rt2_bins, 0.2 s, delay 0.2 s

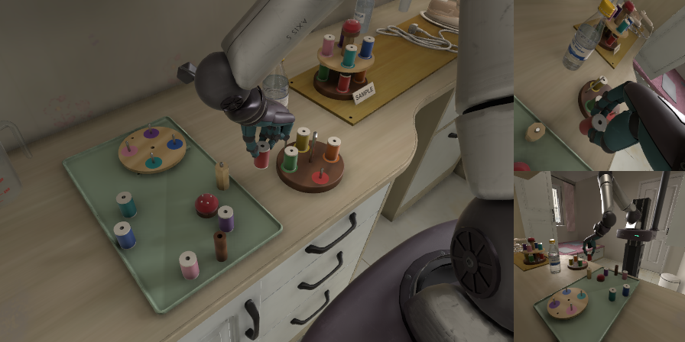R 487 -89 133, 0 0 -100, 26 -97 0, 19, tips 15 29 124, 24 61 125, 6 65 125, -10 43 56, -22 42 51. Base. Camera 80 247 613, 54 -43 -72, -61 -79 2

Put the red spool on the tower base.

0 113 100 122 128 128 128 243 128 128 128 128 128 128 128 128 128 128 128 128 128 128 128 128 128 128
